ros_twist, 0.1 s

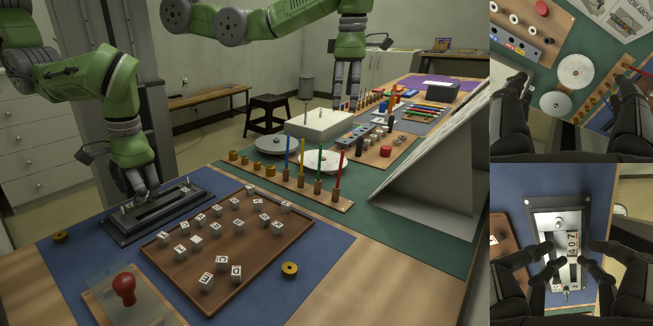R 316 -130 850, -8 0 -100, -99 -9 8, 46, tips 18 -31 131, 18 31 130, -18 16 149, -18 -15 149. L 466 364 996, 0 0 -100, 57 -82 0, 126, tips 18 74 147, 18 -74 147, -18 -74 147, -18 74 147. Base. Camera 842 -270 1172, -69 57 -45, 65 76 -3

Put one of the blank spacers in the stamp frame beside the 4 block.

right_twist: {linear: {x: -0.007, y: 0.002, z: -0.018}, angular: {x: 0.02, y: -0.19, z: 0.00}}
right_gripper: {position: 0.046}
right_thumb: {thumb_x: 0.000, thumb_y: 0.000, thumb_z: 0.000}
right_index: {index_x: 0.000, index_y: 0.000, index_z: 0.000}
right_middle: {middle_x: 0.000, middle_y: 0.000, middle_z: 0.000}
right_ring: {ring_x: 0.000, ring_y: 0.000, ring_z: 0.000}
left_twist: {linear: {x: 0.000, y: 0.000, z: 0.000}, angular: {x: 0.00, y: 0.00, z: 0.00}}
left_gripper: {position: 0.126}
left_thumb: {thumb_x: 0.000, thumb_y: 0.000, thumb_z: 0.000}
left_index: {index_x: 0.000, index_y: 0.000, index_z: 0.000}
left_middle: {middle_x: 0.000, middle_y: 0.000, middle_z: 0.000}
left_ring: {ring_x: 0.000, ring_y: 0.000, ring_z: 0.000}
cmd_vel: {linear: {x: 0.000, y: 0.000}, angular: {z: 0.00}}
